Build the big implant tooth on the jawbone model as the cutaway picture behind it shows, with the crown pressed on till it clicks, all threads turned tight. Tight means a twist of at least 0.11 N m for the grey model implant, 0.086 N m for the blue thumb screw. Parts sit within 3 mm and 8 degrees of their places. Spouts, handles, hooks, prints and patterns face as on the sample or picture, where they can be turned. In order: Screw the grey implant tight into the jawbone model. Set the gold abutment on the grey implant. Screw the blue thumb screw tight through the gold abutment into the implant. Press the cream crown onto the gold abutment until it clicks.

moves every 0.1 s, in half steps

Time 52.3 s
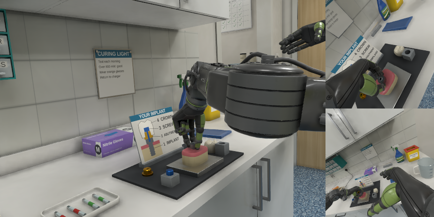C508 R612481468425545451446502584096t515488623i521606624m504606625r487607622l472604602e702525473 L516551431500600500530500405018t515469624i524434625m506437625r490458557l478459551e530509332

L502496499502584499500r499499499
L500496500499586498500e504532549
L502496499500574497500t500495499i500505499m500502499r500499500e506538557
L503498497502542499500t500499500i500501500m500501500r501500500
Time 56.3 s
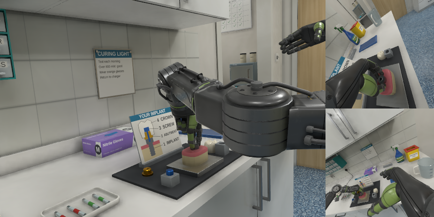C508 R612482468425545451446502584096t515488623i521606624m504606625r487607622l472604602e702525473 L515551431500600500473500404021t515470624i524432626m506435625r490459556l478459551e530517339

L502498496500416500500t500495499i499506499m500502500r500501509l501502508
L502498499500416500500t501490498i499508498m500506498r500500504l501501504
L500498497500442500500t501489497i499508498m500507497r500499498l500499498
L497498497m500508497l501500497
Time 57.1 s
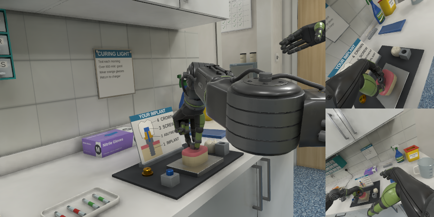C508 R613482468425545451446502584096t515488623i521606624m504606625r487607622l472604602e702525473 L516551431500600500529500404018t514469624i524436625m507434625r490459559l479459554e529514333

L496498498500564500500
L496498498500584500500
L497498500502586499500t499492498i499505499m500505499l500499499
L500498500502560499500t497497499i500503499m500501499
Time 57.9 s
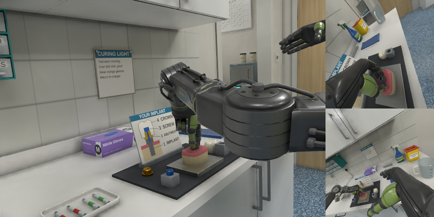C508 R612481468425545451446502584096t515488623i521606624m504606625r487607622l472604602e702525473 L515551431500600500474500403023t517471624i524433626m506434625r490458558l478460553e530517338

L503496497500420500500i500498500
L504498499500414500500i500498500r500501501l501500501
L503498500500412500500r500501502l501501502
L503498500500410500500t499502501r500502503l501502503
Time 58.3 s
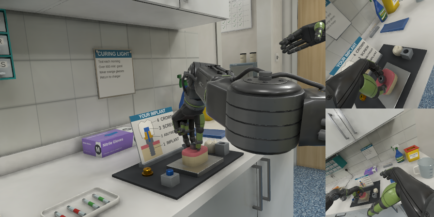C508 R612481468425545451446502584096t515488623i521606624m504606625r487607622l472604602e702525473 L516551431500600500541500409030t516474624i524430626m506430626r491459559l479460554e529513333

L504498499500404500500r500502503
L503496497500396500500r500500502l500500502
L503496500498390501500r500500502l500500502
L503498500498390501500t499496500i500505500m500504500r499499504l500499504
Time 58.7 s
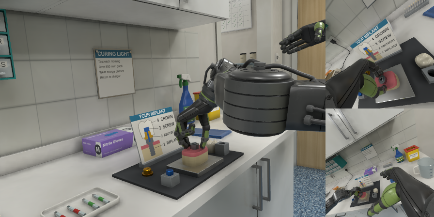C508 R612481468425545451446502584096t515488623i521606624m504606625r487607622l472604602e702525473 L516550431501600500593500463032t516476625i524429626m506430626r491460562l479461557e532510345

L503498500498408501500t499494500i500507500m500506500e528488583
L502498499497430500500i500507500
L503498497499458498500t500495500i500505500m500506500r500500501
Lt501496499i499502499m500501499
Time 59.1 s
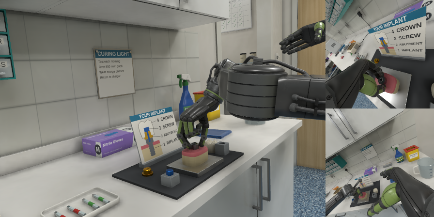C508 R613482468425545451446502584096t515488623i521606624m504606625r487607622l472604602e702525473 L516550431500600500599500514022t514472625i524435626m506435626r490460565l479461560e536509359

L502500496500498500500t501493498i499505498m500503498r500500498l500500498
Lt501490497i499506498m500503498r500500497l501500497
L500498497t501489497i499507498m500504498
Lt502483494i498510497m500507497r500500497l501499497
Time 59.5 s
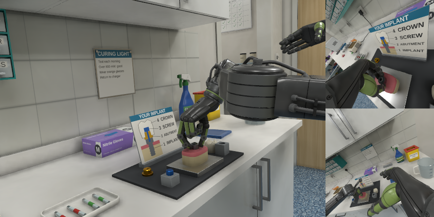C508 R613481468425545451446502584096t515488623i521606624m504606625r487607622l472604602e702525473 L516550431500600500599500517019t515470624i524436626m506436625r490460563l479461557e536509359

L500498497500502500500t502481494i498511497m499508497r500500497
L500498497500522500500t502480493i498512496m499509497l500500498
L499496496500550500500r500499497l500500498
L499496496502578499500l500500498
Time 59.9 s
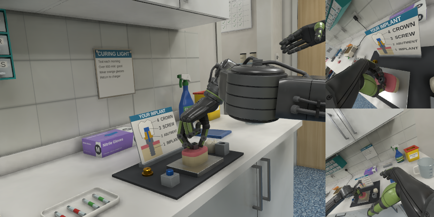C508 R613482468425545451446502584096t515488623i521606624m504606625r487607622l472604602e702525473 L516551431500600500600500499018t517470624i524436625m505438624r490460560l479460555e534509354

L497498497502598499500t499480493i498513496r500499497l500499498e475506420
L499498498502608499500
L500496500502610499500m501503499r500499498l500499498
L501496502503596500500
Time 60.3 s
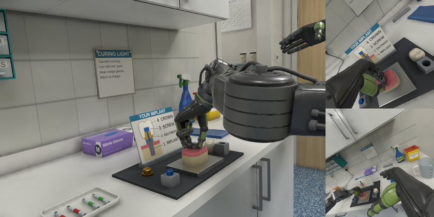C508 R612481468425545451446502584096t515488623i521606624m504606625r487607622l472604602e702525473 L515551431501600499570499429016t519469624i524434626m505442623r490459557l478459552e530512337

L504496502503576500500t495481494i498516495m501501500r500499499
L504496502503546500500e498502486
Lt489481493m501499500r499499499
L507496502500504500500
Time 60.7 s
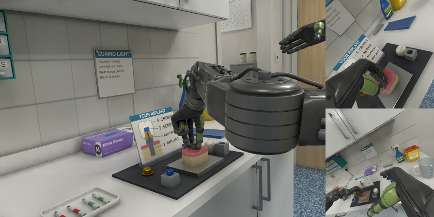C508 R612481468425545451446502584096t515488623i521606624m504606625r487607622l472604602e702525473 L515551431500600501541501409015t523468624i525434626m505443623r490458556l478459551e529513333

Lt487483494i497514496m501497501
Lt495487496i498512497m500498501
L507496502500508500500t503496499i499505499m500499500
L507496502500514500500t507503501i500499500
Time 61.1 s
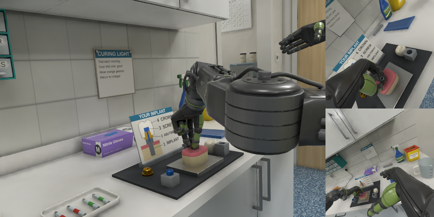C508 R612481468425545451446502584096t515488623i521606624m504606625r487607622l472604602e702525473 L515551431500600501539501408013t511466623i525434626m506443623r489457556l478459551e529514333

L507488502t507504501i500497500m500497500
L507478502497500500500t505506500i500495499m500495500
L499464498498488501500t502508500i500495499m500489501r500501504l500501502
L485454494500476500500t499506500i499497499m501489501l501502505
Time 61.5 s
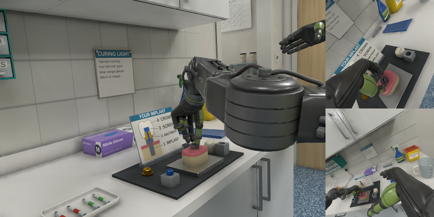C508 R613481468425545451446502584096t515488623i521606624m504606625r487607622l472604602e702525473 L515546431500600501538500408025t518473624i525429626m506437623r490458557l478459552e529512334

L460462486500468500500i499500500m501493502r501503504l500501504
L436478480498464501500t498501500r500501505
L424494475497462500500m500500501r500500504l500500502
L423502476500462500500i500501500r500500504
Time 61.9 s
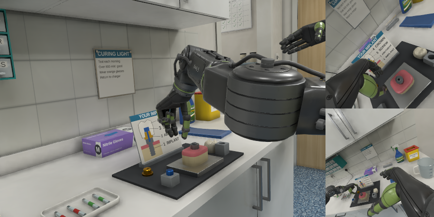C508 R613481468425545451446502584096t515488623i521606624m504606625r487607622l472604602e702525473 L505541428500600500558500419032t516476624i524429625m507430625r490460562l478460556e530510334

L425510476500462500500l501500502
L428518476498462501500r500500502l501500502e502498514
L435530478500462503500
L443538482501464502500
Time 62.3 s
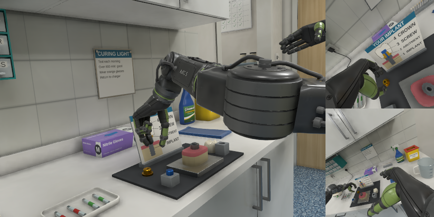C508 R612482468425545451446502584096t515488623i521606624m504606625r487607622l472604602e702525473 L486546422501600500581500442032t515476624i524430625m506430625r490460566l479460558e530510336

L463542487500472500500l500501501
L485536494498482501500
L497524497500490503500
L502510499
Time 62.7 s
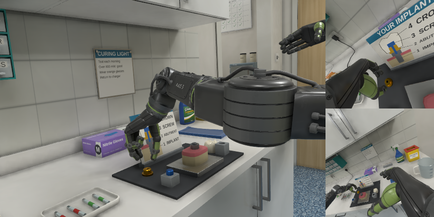C508 R612481468425545451446502584096t515488623i521606624m504606625r487607622l472604602e702525473 L481553421501600500589499455032t515476624i524430625m506430625r490460566l478461559e530513338

L503502497500500500500
hold
hold
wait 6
L503496500
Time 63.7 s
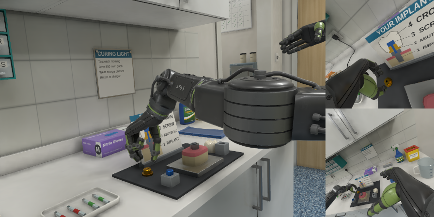C508 R612481468425545451446502584096t515488623i521606624m504606625r487607622l472604602e702525473 L481554421500600500589500455032t515476624i524430625m506430625r490460566l478461559e530513338

L503494500
hold
hold
hold
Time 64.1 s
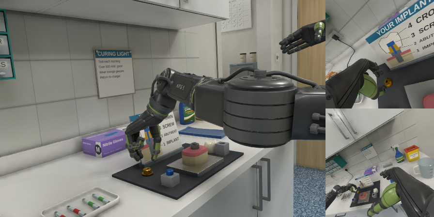C508 R612481468425545451446502584096t515488623i521606624m504606625r487607622l472604602e702525473 L481554421500600500589500455032t515476624i524430625m506430625r490460566l478461559e530513338

L503506500
L503514500
L502520499
L502522499
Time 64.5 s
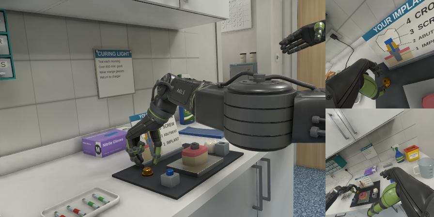C508 R612481468425545451446502584096t515488623i521606624m504606625r487607622l472604602e702525473 L481558421500600500589500455032t515476624i524430625m506430625r490460566l478461559e530515338

L502516499
L502506499
hold
hold
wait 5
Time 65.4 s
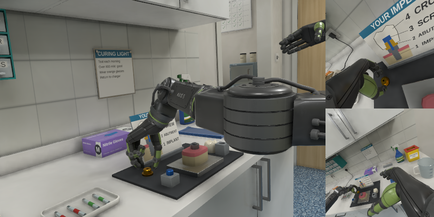C508 R612481468425545451446502584096t515488623i521606624m504606625r487607622l472604602e702525473 L481560421500600500589500455032t515476624i524430625m506430625r490460566l478461559e530516338

L502502499
L502510499
L500514497
L500516497t500496501i500506500m500506500
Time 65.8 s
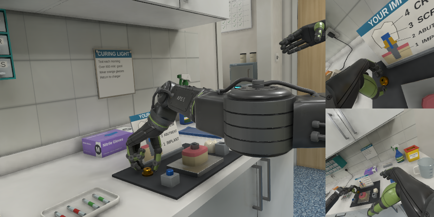C508 R612481468425545451446502584096t515488623i521606624m504606625r487607622l472604602e702525473 L481562421500600500589500455031t515476624i524430625m506430625r490460566l478461559e530517338

L502512499t500499500i500501500m500501500
Lt500493499i499504499m500504499r500500499l501500499
Lt499495500i500506500m500505500r500500501l501500500
Lt499497500i500505500m500505500
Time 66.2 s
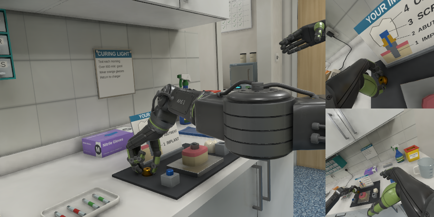C508 R612481468425545451446502584096t515488623i521606624m504606625r487607622l472604602e702525473 L481563421500600500589500455020t515471624i524436625m506435625r490460566l479461559e530517338

Lt500498500i500504500m500504500r500500501
Li500501499m500502499
Lt501491498i499503499m500504498r500500498l500499499
Lt502484495i499506498m499507497r500500497l500500497
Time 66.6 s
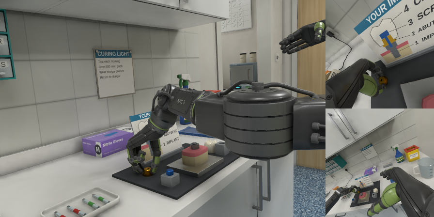C508 R612481468425545451446502584096t515488623i521606624m504606625r487607622l472604602e702525473 L481563421500600500589500455018t515470624i523438625m506436625r490460566l479461559e530517338

Lt501484495l501500497
L502492499m500508497r500500497l501500497
L502482499t501488497r500500497
L503466500500498500500r500500497l500500498e503480503
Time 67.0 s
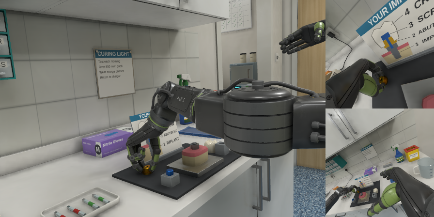C508 R612482468425545451446502584096t515488623i521606624m504606625r487607622l472604602e702525473 L481561421500600500590500455017t515469624i524438625m506436626r490460562l479461555e530517338

L507454499500494500500t501489497r500500497l500500498
L517440502500488500500l500500498
L532432507500484500500t502490497r500499497l500499498
L555432516500480500500l500499498
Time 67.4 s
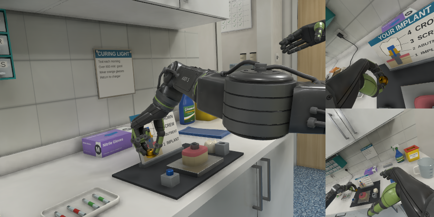C508 R612481468425545451446502584096t515488623i521606624m504606625r487607622l472604602e702525473 L484550422501600500593500463017t515469624i524438625m506436626r490460559l479460553e530511340

L575438521500476500500r500499498
L591450525498474501500e512470537
L600464529498474501500r500499499l500499499e516472544
L597484529500476500500e517482551
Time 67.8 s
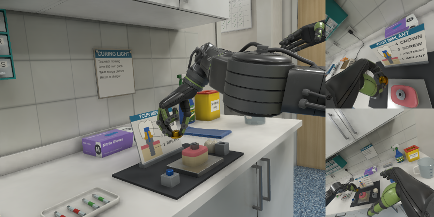C508 R613482468425545451446502584096t515488623i521606624m504606625r487607622l472604602e702525473 L506539429500600501599501483017t515469624i524438625m506437626r490458557l478459551e533505347

L587502524499480498500e516492547
L560516515499486498500t501490497r499499499l500499500
L529522507499490498500
L510518499
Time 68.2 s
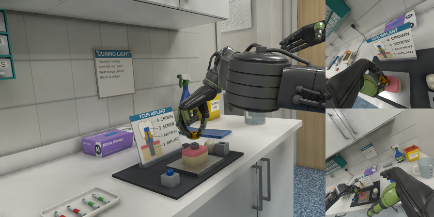C508 R613482468425545451446502584096t515488623i521606624m504606625r487607622l472604602e702525473 L517543432500600500600500494017t515469624i524438625m506437626r490458556l478458551e535504354

L503508497
L500502497
hold
hold
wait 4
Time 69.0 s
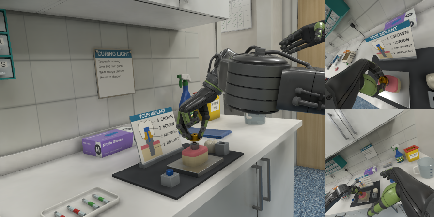C508 R613481468425545451446502584096t515488623i521606624m504606625r487607622l472604602e702525473 L517544432501600500600499493017t515469624i524438625m506437626r490457556l478458551e535505354

L501498494
L499502493
L499508493
L499512493
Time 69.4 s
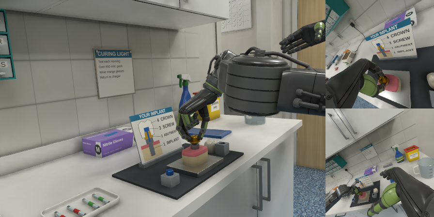C508 R613481468425545451446502584096t515488623i521606624m504606625r487607622l472604602e702525473 L516545431500600500600499493017t515469624i524438625m506437626r490457556l478458551e535506353

L499510496
L500506497
hold
hold
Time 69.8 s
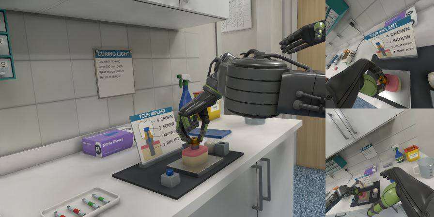C508 R613481468425545451446502584096t515488623i521606624m504606625r487607622l472604602e702525473 L516546431500600500600500493017t515469624i524438625m506437626r490457556l478458551e534507353

Lt500495499i500502500m500504499
Lt500501500i500501500m500501500
L502490499t500502500i500498500m500498500
L499480496t500504500i500496500m500496500
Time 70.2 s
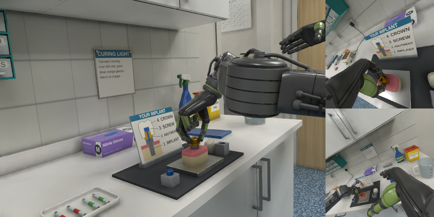C508 R613482468425545451446502584096t515488623i521606624m504606625r487607622l472604602e702525473 L516545431501600500600499493020t515471624i524436625m506436626r490457556l478458551e534506353

L494464487t500506500i500494500m500492500r500501502l500501501
L483456473m500494500r500501504l501502505
L466468450i500496500l500501503
L451488426r500501506l501502505e482498429
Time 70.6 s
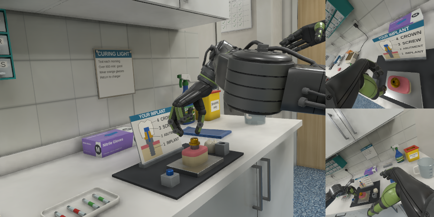C508 R613481468425545451446502584096t515488623i521606624m504606625r487607622l472604602e702525473 L511539423500600500600500493031t515476624i524430625m507429626r490459560l478460555e533504347

L442508415l501501504
L442522415r500501505
L453540428500502500500r500500502
L464550444r500500502l500500501
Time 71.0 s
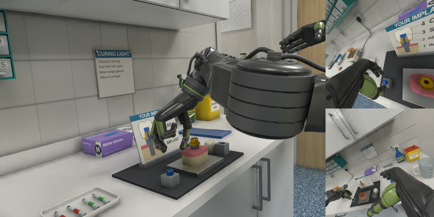C508 R612481468425545451446502584096t515488623i521606624m504606625r487607622l472604602e702525473 L499546406501600500600499492032t515477624i524430625m507429626r490460565l479461558e530508330

L480546467l500500501
L494534487
L500520497
L503510500
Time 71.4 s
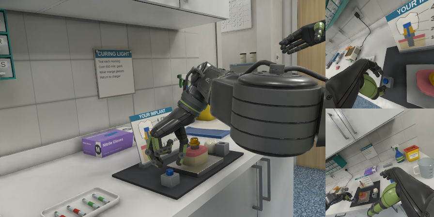C508 R612481468425545451446502584096t515488623i521606624m504606625r487607622l472604602e702525473 L497553403501600500600499492032t515477624i524430625m507429626r490460566l479461559e529512325

hold
hold
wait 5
L502504499t500499500i499501500m500502499
L502510499t501493499i499504499m500505498r500500498l500500499
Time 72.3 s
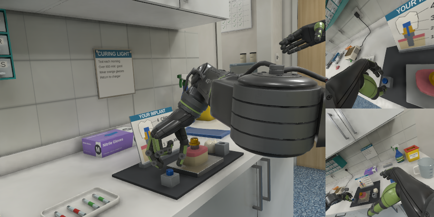C508 R612481468425545451446502584096t515488623i521606624m504606625r487607622l472604602e702525473 L497554403501600500600499492032t515476624i524430625m507429625r490460566l479461559e529512325

L502518499t500498500i500501500m500502499r500500499l501500500
L502520499t501494499i500503499m500504499r500500498l500500498e500500500
L502514499t500494501i500508501m500508501r500500501l500500501
L502504499t500500501i500500501m500500501
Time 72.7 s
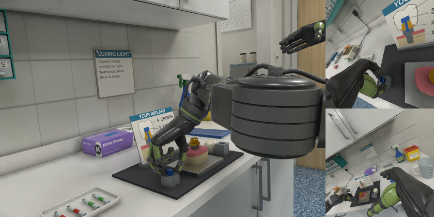C508 R612481468425545451446502584096t515488623i521606624m504606625r487607622l472604602e702525473 L497558404501600500600499492020t516470623i524434625m507435624r490460565l478461558e529512325

Lt500494498i500503499m500502499r500500499l501500499
L502498499t499497500i500505500m500505500r500500501l501500500
Lt499498500i500505500m500504500
Lt500505501i500498500m500503501r500500501
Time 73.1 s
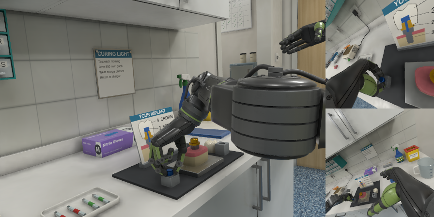C508 R612481468425545451446502584096t515488623i521606624m504606625r487607622l472604602e702525473 L497558403500600500600500492014t515467623i524438625m507439625r490460565l479461559e529513325

Lt501498499i500501499m500500499
Lt501491497i499504498m499503498r500500497l500500498
Lt501484495i499509498m499506497
L502496499t501489497i499507498m500505498r500500497l501500497
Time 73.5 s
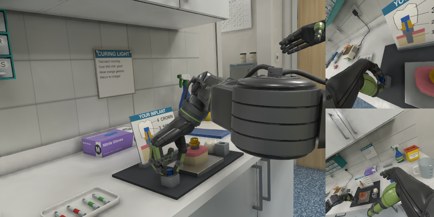C508 R612481468425545451446502584096t515488623i521606624m504606625r487607622l472604602e702525473 L497558403501600500600499492011t515466623i524439625m506441624r490460564l479461558e529513325

L502490499t501491498m500504499r500500497
L502482499t501492498i499506498l501499498
L502472499m500503499r500500497l500500498
L502462499i499505499l500500498
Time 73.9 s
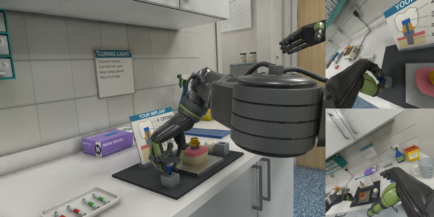C508 R612481468425545451446502584096t515488623i521606624m504606625r487607622l472604602e702525473 L497555403500600500600500493011t515466623i524439625m506441624r490460561l479460555e529512325

L504448502500492500500r500499497l500500498
L506438508500482500500
L515428521501474502500t501491498i499506498m500504499r500499497l500499498
L527426535500470500500
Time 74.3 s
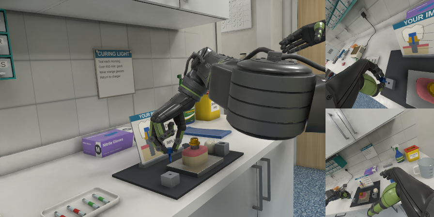C508 R612481468425545451446502584096t515488623i521606624m504606625r487607622l472604602e702525473 L498542406500600501600500504011t515466623i524439625m506441624r490459558l479460553e530507331

L538432552498468501500e519456588
L547444562498466501500r500499499l500499499e531442597
L552460569500464500500e543438602
L552474571500466500500l500499499e555442603
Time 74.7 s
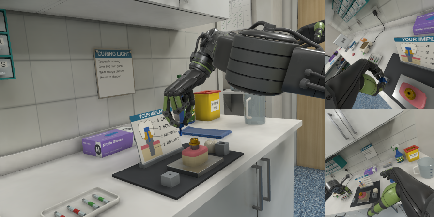C508 R612482468425545451446502584096t515488623i521606624m504606625r487607622l472604602e702525473 L508530419500600500595499530011t515466624i524439625m506441625r490458556l478459551e536495351

L549490566498470501500r499499499e558458595
L542504556500474500500e554476583
L527516535500482500500e536492553
L512518514501490502500e517500527
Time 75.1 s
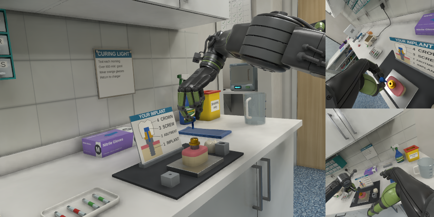C508 R613482469425545451446502584096t515488623i521606624m504606625r487607622l472604602e702525473 L516530432500600500588500548011t515466624i524439625m506441625r490457556l478458551e547489368

L503514500e506500510
L499508496502498499500e503498503
hold
hold
